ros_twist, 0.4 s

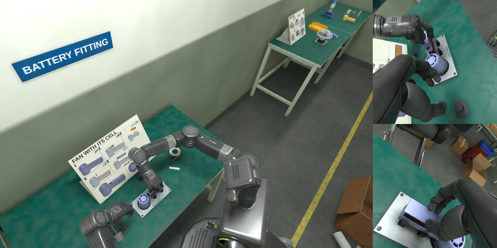R 462 -39 91, 0 0 -100, -92 40 0, 15, tips 15 33 124, 23 62 125, 6 64 125, -11 43 55, -22 42 51. L 515 176 139, 0 0 -100, 24 97 0, 37, tips 15 -21 125, 24 -73 126, 6 -73 125, -10 -40 66, -22 -39 60. Base. Camera 217 429 1177, 16 -65 -74, -94 -32 8

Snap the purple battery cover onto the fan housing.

right_twist: {linear: {x: 0.005, y: 0.006, z: -0.022}, angular: {x: -0.04, y: 0.05, z: 0.03}}
right_gripper: {position: 0.000}
right_thumb: {thumb_x: 0.000, thumb_y: 0.000, thumb_z: 0.000}
right_index: {index_x: 0.000, index_y: 0.000, index_z: 0.000}
right_middle: {middle_x: 0.000, middle_y: 0.000, middle_z: 0.000}
right_ring: {ring_x: 0.000, ring_y: 0.000, ring_z: 0.000}
right_little: {little_x: 0.000, little_y: 0.000, little_z: 0.000}
left_twist: {linear: {x: 0.000, y: 0.000, z: 0.000}, angular: {x: 0.00, y: 0.00, z: 0.00}}
left_gripper: {position: 0.036}
left_thumb: {thumb_x: 0.000, thumb_y: 0.000, thumb_z: 0.000}
left_index: {index_x: 0.000, index_y: 0.000, index_z: 0.000}
left_middle: {middle_x: 0.000, middle_y: 0.000, middle_z: 0.000}
left_ring: {ring_x: 0.000, ring_y: 0.000, ring_z: 0.000}
left_little: {little_x: 0.000, little_y: 0.000, little_z: 0.000}
cmd_vel: {linear: {x: 0.000, y: 0.000}, angular: {z: 0.000}}
